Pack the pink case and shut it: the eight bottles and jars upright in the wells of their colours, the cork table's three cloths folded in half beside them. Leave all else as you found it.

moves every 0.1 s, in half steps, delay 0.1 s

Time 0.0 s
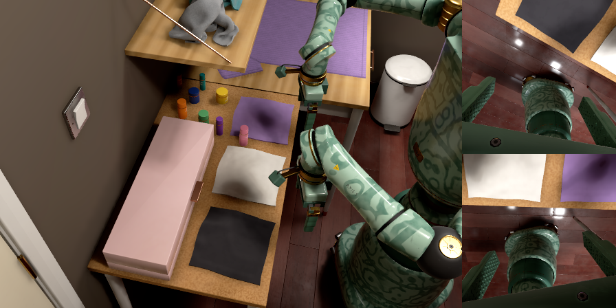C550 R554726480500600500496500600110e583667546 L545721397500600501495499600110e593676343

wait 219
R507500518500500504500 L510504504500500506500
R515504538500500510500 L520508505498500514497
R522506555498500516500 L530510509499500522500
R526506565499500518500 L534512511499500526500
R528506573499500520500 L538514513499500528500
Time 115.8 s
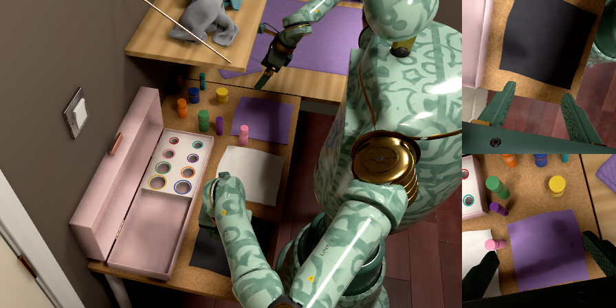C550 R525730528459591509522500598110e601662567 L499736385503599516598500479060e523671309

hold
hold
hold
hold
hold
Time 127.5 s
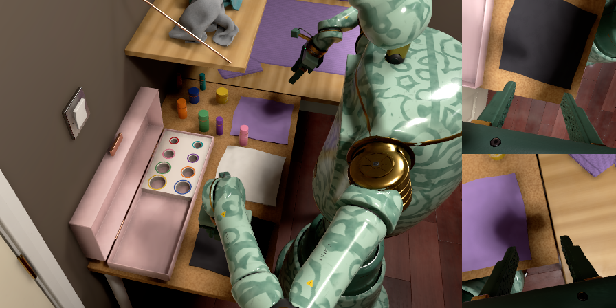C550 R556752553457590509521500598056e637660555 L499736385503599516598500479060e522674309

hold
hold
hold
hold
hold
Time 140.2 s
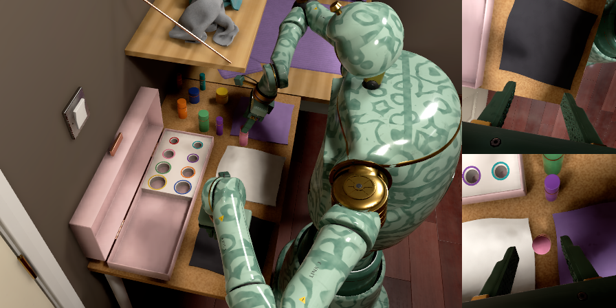C550 R513755498464593505512500599056e560693561 L499736385503599516598500479060e519685307

hold
hold
hold
hold
hold
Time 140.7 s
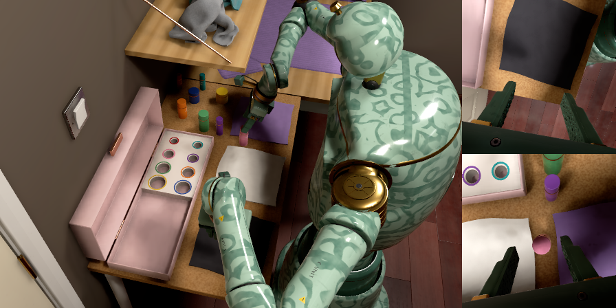C550 R513755498464593505512500599056e560693561 L499736385503599516598500479060e519685307

hold
hold
hold
hold
hold
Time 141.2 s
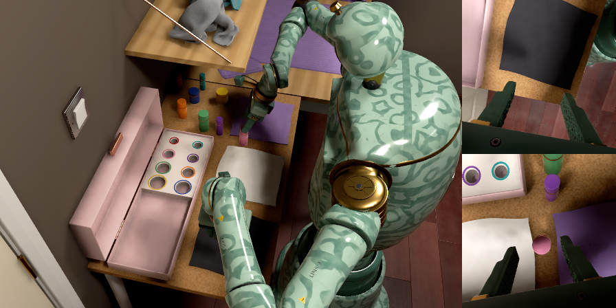C550 R513755498464593505512500599056e560693561 L499736385503599516598500479060e519685307

hold
hold
hold
hold
hold
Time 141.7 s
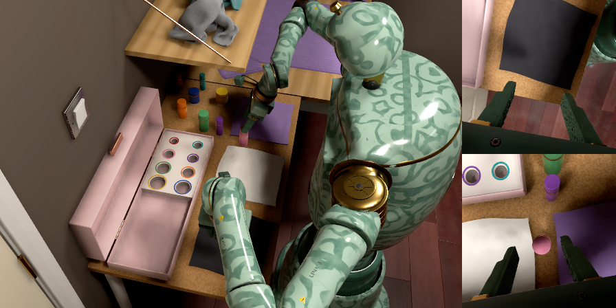C550 R513755498464593505512500599056e560693561 L499736385503599516598500479060e519685307

hold
hold
hold
hold
hold
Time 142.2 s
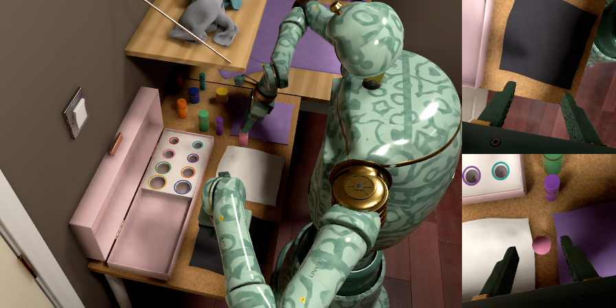C550 R513755498464593505512500599056e560693561 L499736385503599516598500479060e519685307

hold
hold
hold
hold
hold
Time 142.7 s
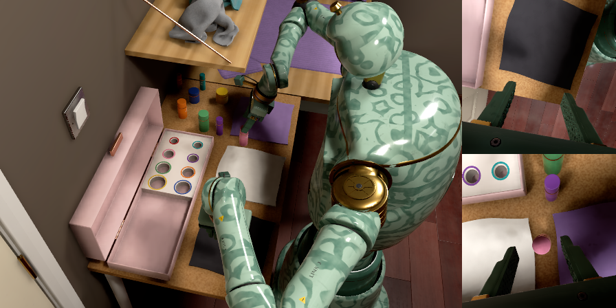C550 R513755498464593505512500599056e560693561 L499736385503599516598500479060e519685307

hold
hold
hold
hold
hold
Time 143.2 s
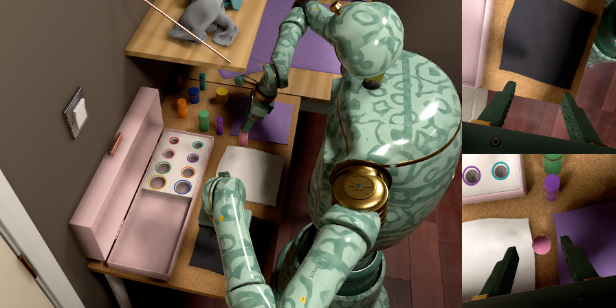C550 R513755498464593505512500599056e560693561 L499736385503599516598500479060e519685307

hold
hold
hold
hold
R498498501
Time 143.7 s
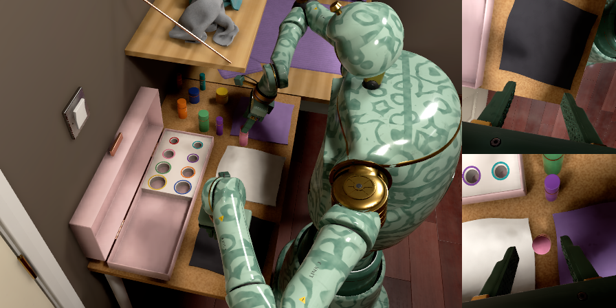C550 R513755498464593505512500599056e560693561 L499736385503599516598500479060e519685307

R494498502 L494498502 B497500500
R488500502 L489498504 B494500500
R484500503 L484498503 B491500500
R478498505 L478500505 B489500500
R476498505 L476500505 B487500500
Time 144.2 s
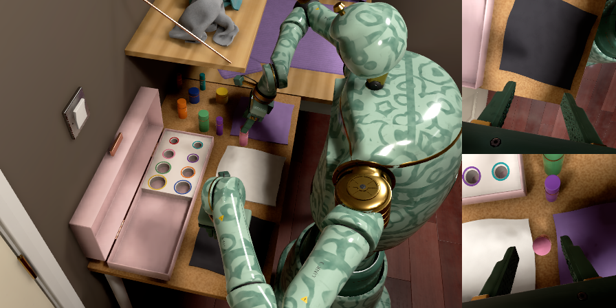C550 R513755498465593505512500599056e562692560 L499736385503599516598500479060e521685308

R475498506 L475500506 B486500500
R475498506 L475498506 B486500500
R475498506 L475498506 B487500500
R476500505 L476500505 B488500500
R482500503 L482500503 B490500500
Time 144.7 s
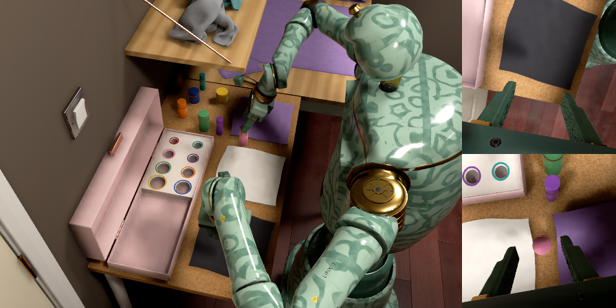C550 R513755498465593505512500599056e567692558 L499736385503599516598500479060e524686309

R490498503 L490498503 B493500500
R494498502 L494498502
hold
hold
hold
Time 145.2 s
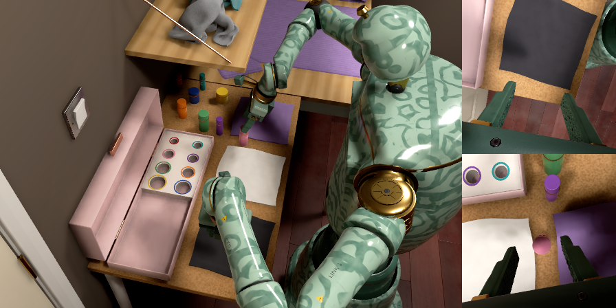C550 R513755498465593505512500599056e568692557 L499736385503599516598500479060e525686310

hold
hold
hold
hold
hold
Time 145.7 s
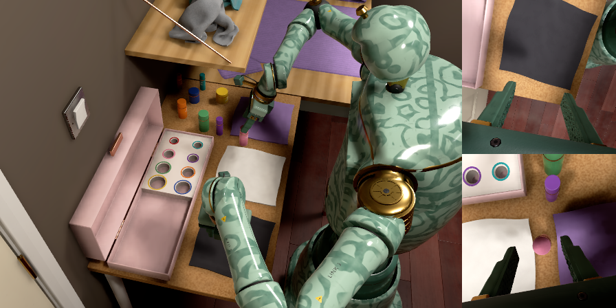C550 R513755498465593505512500599056e568692557 L499736385503599516598500479060e525686310

R500498500 L502498499
R500496500e497506503 L500496500e497506499
Re495510506 Le496512499
Re495514506 Le494518500
Re494514506 Le493518498
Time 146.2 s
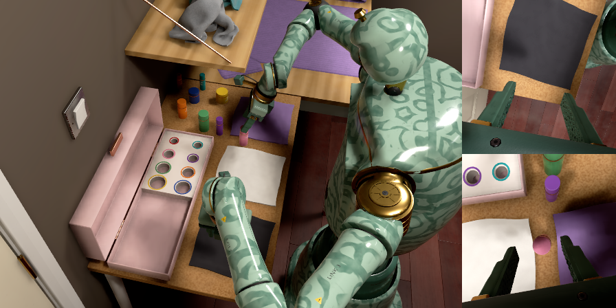C550 R513755498465593505512500599056e568693558 L499736385503599516598500479060e524688310

Re492518507 Le491520499
Re490520507 L503498501e489522499
Re490520507 Le487524500
R502498499e490520507 Le487526500
Re490518507 Le488524502
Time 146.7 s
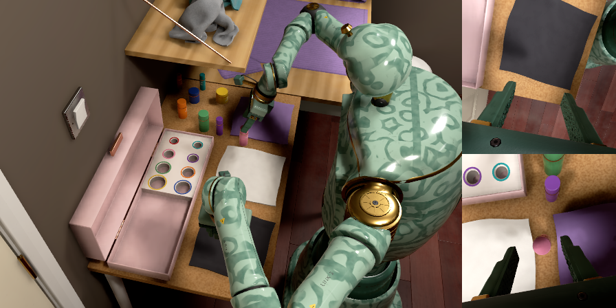C550 R513755498464593504512500599056e565699560 L499736385503599516598501479060e521695310

Re489518505 Le488522502
Re489518505 Le488522502
R501502502e489516505 L500500500e488522502
Re489516505 Le488522502
Re489514504 L500502500e490518501
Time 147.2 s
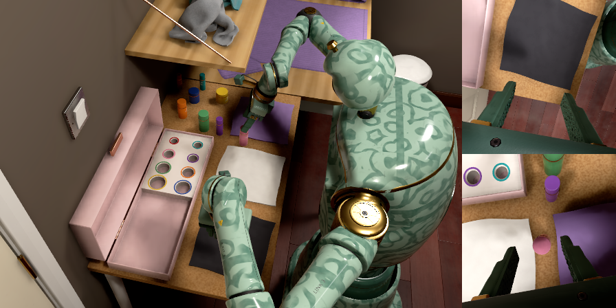C550 R513755498464593504512500599056e563703561 L499736385503599516598501479060e519700310

R499500498 Le492512502
hold
R500500500
hold
hold
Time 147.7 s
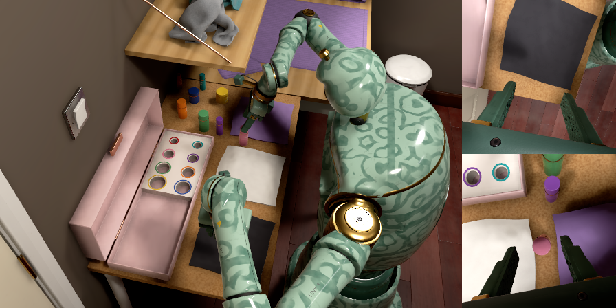C550 R513755498464593505512500599056e562705562 L499736385503599516598501479060e517702310

hold
hold
hold
hold
hold
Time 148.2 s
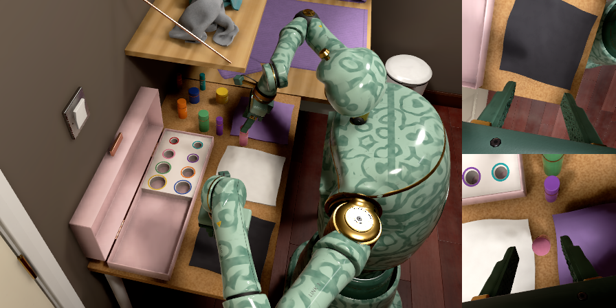C550 R513755499464593505512500599056e562705562 L499736385503599516598500479060e517702310

hold
hold
hold
hold
hold
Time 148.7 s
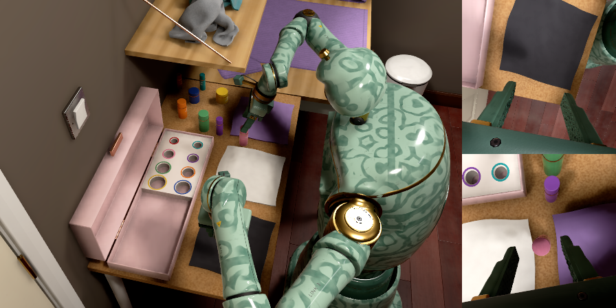C550 R512755499464593505512500599056e562705562 L499736385503599516598500479060e517702310

hold
hold
hold
hold
hold
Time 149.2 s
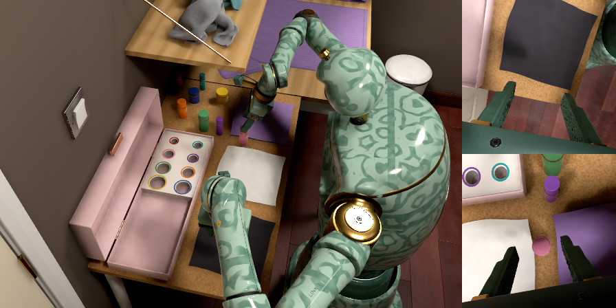C550 R512755499464593505512500599056e562705562 L499736385503599516598500479060e517702310

R500508500500500500497
R500520500
R498530501500500500495
R498534501
R498534501500500500495
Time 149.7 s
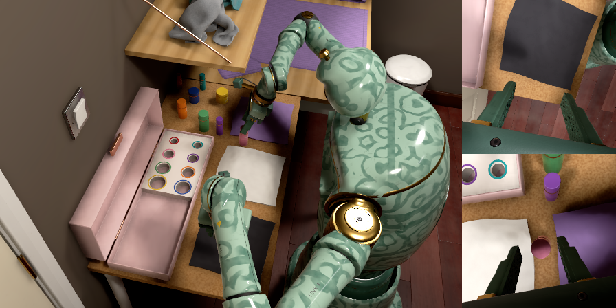C550 R512760499465593505512500599047e562708562 L499736385503599516598500479060e517702310

R498530501
R500524500
R500518500
hold
R502502499
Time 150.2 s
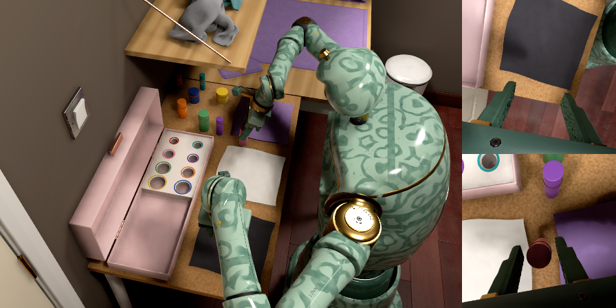C550 R511767499465593505512500599042e561712561 L499736385503599516598500479060e517702310

R502500499500500500497
hold
R500498500500500500494
hold
R500498500500500500494
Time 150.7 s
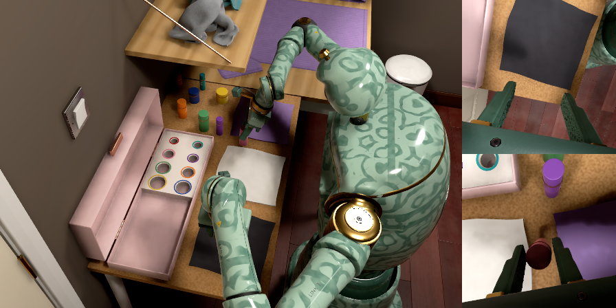C550 R512767499465593505512500599035e561712561 L499736385503599516598500479060e517702310

R502500499
R502500499500500500494
hold
hold
hold
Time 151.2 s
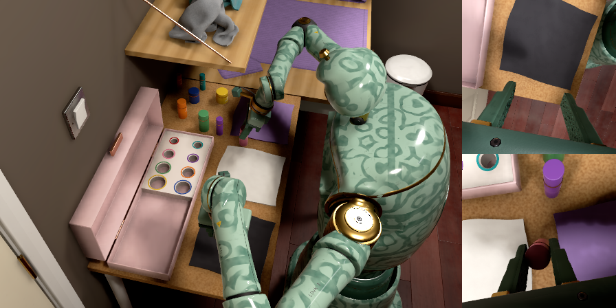C550 R512767499465593505512500599027e561712561 L499736385503599516598500479060e517702310

R500500500500500500494
hold
hold
hold
hold
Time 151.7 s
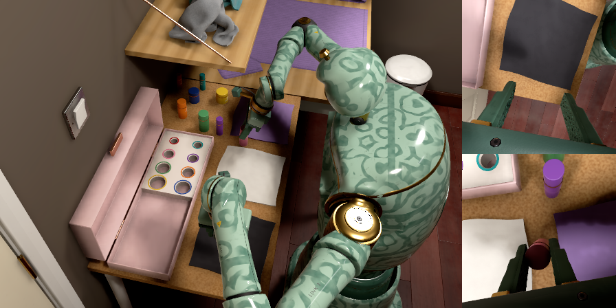C550 R512767499465594505512500599027e561712561 L499736385503599516598500479060e517702310

R500482500
R500464500
R493450498
R484446495
R460460487
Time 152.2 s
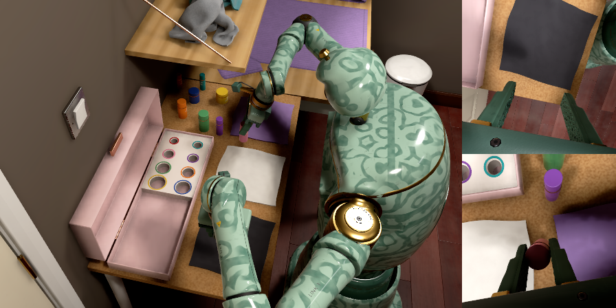C550 R510759499465593505512500599027e560707561 L499736385503599516598500479060e517702310

R440480481
R430494478
R428498478
R430498478
R430498478
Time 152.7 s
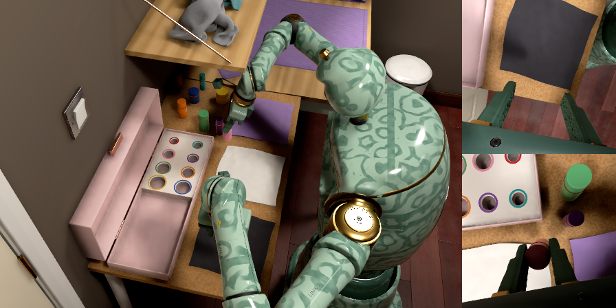C550 R496755494465594505512499599027e549705555 L499736385503599516598500479060e517702310

R428500478499500503500
R428500478
R428498478
R428498478
R428498478
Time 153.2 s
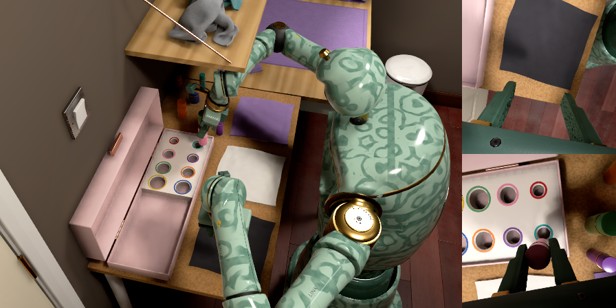C550 R474755488465594504512500599027e535707542 L499736385503599516598500479060e517702310

R430500478
R433500479
R435500480
R442502482
R453506485
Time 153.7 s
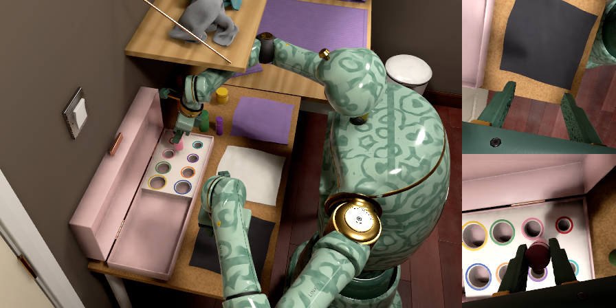C550 R456755482465594504512500599027e525708530 L499736385503599516598500479060e517702310

R472514492
R489520499
R498516501
hold
hold
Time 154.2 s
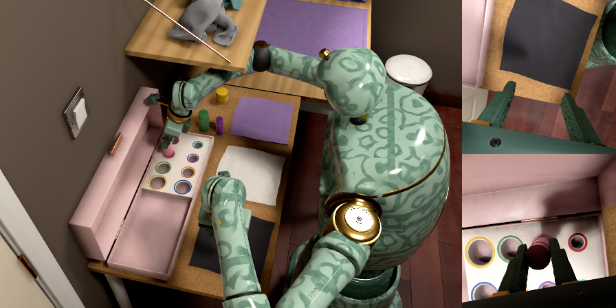C550 R451759481465593504512500599027e524711527 L499736385503599516598500479060e517702310

hold
hold
hold
R503498501
hold
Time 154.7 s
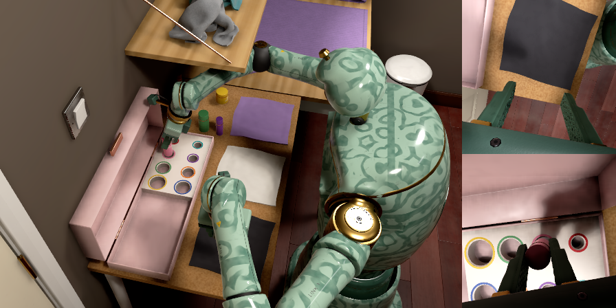C550 R451759481465593504512500599027e524711527 L499736385503599516598500479060e517702310

hold
hold
hold
hold
hold
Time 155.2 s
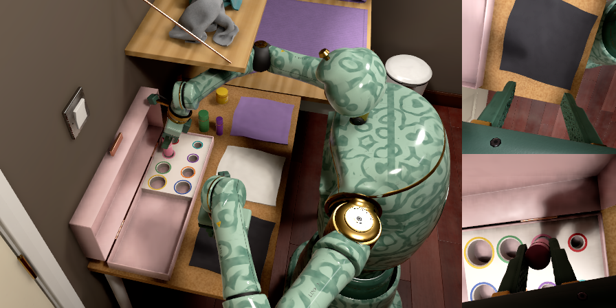C550 R451759481465593504512500599027e524711527 L499736385503599516598500479060e517702310

hold
hold
hold
hold
hold
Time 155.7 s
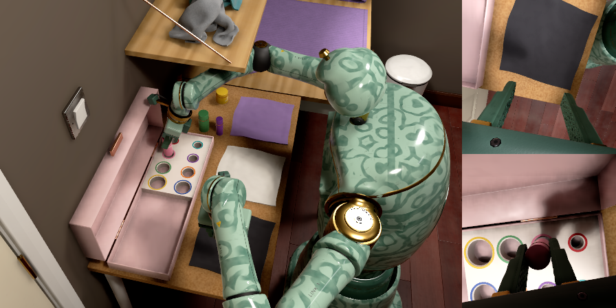C550 R451759481465593504512500599027e524711527 L499736385503599516598500479060e517702310

hold
hold
hold
hold
hold
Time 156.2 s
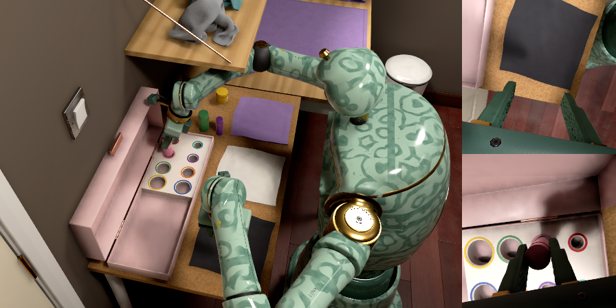C550 R451759481465593504512500599027e524711527 L499736385503599516598500479060e517702310

hold
R501500502
R501504502
R501508502
R501510502
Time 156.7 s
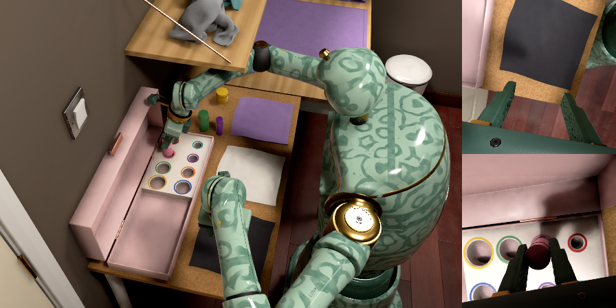C550 R451759481465593504512500599027e524711527 L499736385503599516598500479060e517702310

R501510502
R502510499
R502510499
R502510499
R502510499
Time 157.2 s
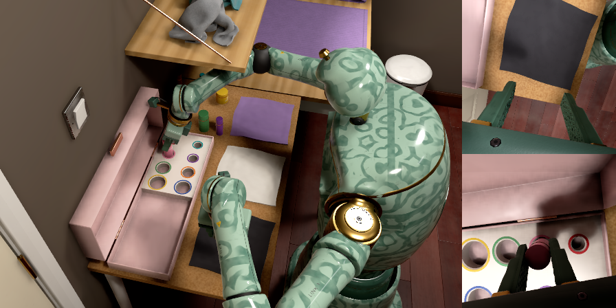C550 R451762481465593504512500599027e524713527 L499736385503599516598500479060e517702310

R500510500
R500510500
R502510499
R502510499
R502510499500502500500
